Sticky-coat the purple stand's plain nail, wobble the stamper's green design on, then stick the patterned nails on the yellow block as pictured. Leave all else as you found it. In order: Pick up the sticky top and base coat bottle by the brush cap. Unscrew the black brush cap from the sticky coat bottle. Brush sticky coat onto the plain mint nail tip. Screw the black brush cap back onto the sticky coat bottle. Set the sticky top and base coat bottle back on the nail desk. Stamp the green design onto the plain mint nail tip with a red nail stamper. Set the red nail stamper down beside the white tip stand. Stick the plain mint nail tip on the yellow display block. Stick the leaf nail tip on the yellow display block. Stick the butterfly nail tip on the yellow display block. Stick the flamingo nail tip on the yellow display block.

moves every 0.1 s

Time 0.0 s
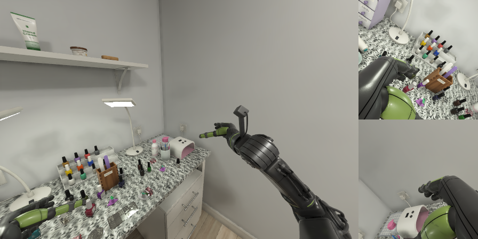C517 R533548367433529569569490571096t515488623i521606624m504606625r487607622l472604602e598593311 L424577309526538589596480481096t515512623i521394624m504394625r487393622l472396602e386600229 E468517

R499499499 L499499499
E510507
E535523
E568544
E597563
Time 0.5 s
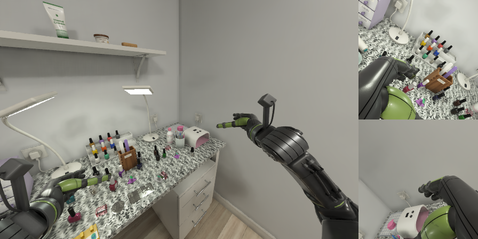C522 R550546363443529577578490562096t515488623i521606624m504606625r487607622l472604602e608591298 L434575318537539585593480469096t515512623i521394624m504394625r487393622l472396602e387598243 E475522

E612572
E609570
E587556
E553534
hold
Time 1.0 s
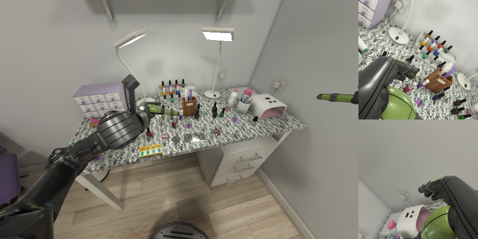C541 R612539321489529595599490514096t515488623i521606624m504606625r487607622l472604602e629584236 L490567342575539554564480426096t515512623i521394624m504394625r487393622l472396602e411591301 E506542

hold
hold
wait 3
R499498499 L499499499
R499493499e500494500 L499494499e500495500
R499484499e500486500 L499485500e500486500
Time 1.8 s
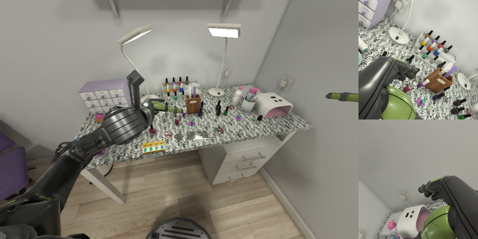C542 R613538319491529595599490512096t515488623i521606624m504606625r487607622l472604602e629583234 L492567342576539553563480425096t515512623i521394624m504394625r487393622l472396602e412591303 E507542

R499478500e500479500 L499478500e500479500
R499476500e501476500 L499476499e501477501
R498477500e501477500 L499477499e501479501
R498481499e499483500 L499482500e499482498
R499489499e498491499 L499490500e498488497
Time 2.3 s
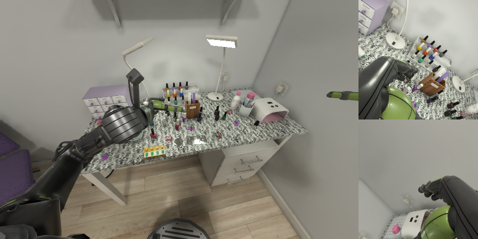C542 R613538319491529595599490512096t515488623i521606624m504606625r487607622l472604602e629583234 L492567342576539553563480425096t515512623i521394624m504394625r487393622l472396602e413590303 E507542

Re499498499
hold
hold
hold
R498494499
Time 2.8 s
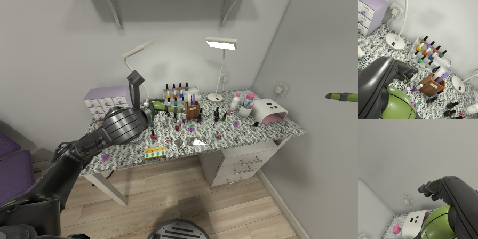C542 R613539319491529595599490512096t515488623i521606624m504606625r487607622l472604602e629583233 L492567342576539553563480425096t515512623i521394624m504394625r487393622l472396602e412591303 E507542

R493477497
R488458494
R489460492e513432484
R492473493e507441470
R494482495e498437456
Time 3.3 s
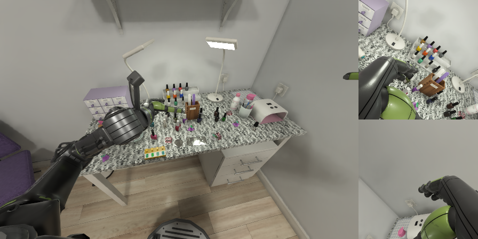C542 R610524317491529595599490512096t515488623i521606624m504606625r487607622l472604602e635556227 L492568342576538553563480425096t515512623i521394624m504394625r487393622l472396602e412591302 E507542

R495484495e491441458
R495484495e490459473 L499499499
R493483497e492472487
R493484498499500500500
R487478492
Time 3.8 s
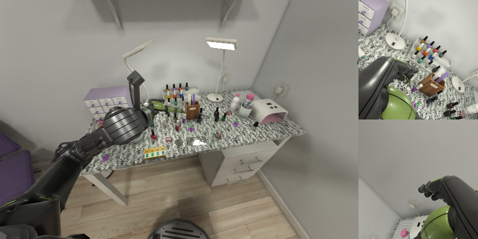C542 R607515315491529595599490512096t515488623i521606624m504606625r487607622l472604602e630533213 L492567342576539553563480425096t515512623i521394624m504394625r487393622l472396602e412591303 E507542

R474467483
R462464476
R456467472
R458466472
R463460476500500500500
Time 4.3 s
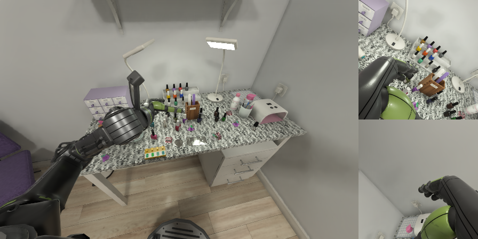C542 R588497302491529595599490512096t515488623i521606624m504606625r487607622l472604602e616510202 L492567342576538553563480425096t515512623i521394624m504394625r487393622l472396602e413591303 E507542

R473466483
R487484493
R498496499
hold
hold
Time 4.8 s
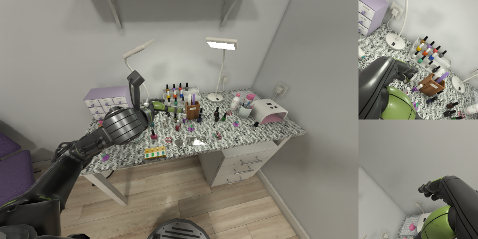C542 R580488298491529595599490512096t515488623i521606624m504606625r487607622l472604602e609504199 L492567342576538553563480425096t515512623i521394624m504394625r487393622l472396602e412591303 E507542

hold
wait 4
R500499500
hold
hold
hold
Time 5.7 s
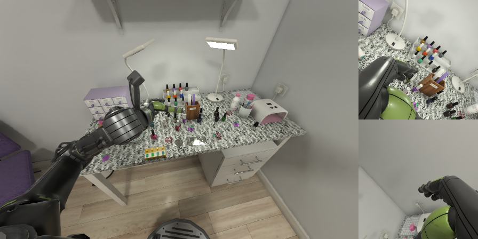C542 R581488298491529595599490512096t515488623i521606624m504606625r487607622l472604602e610504199 L492567342576538553563480425096t515512623i521394624m504394625r487393622l472396602e412591303 E507542

B502496500
B506489499
B511481498
B515474498
B519467498
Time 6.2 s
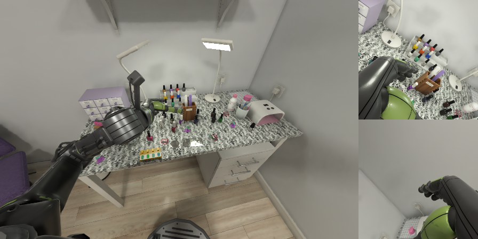C542 R581488298491529595599490512096t515488623i521606624m504606625r487607622l472604602e611504200 L493567342576538553563480425096t515512623i521394624m504394625r487393622l472396602e414591303 E507542

R503500502500500500500 B523461497
B526455496
B528451496
B530447496
B532444496
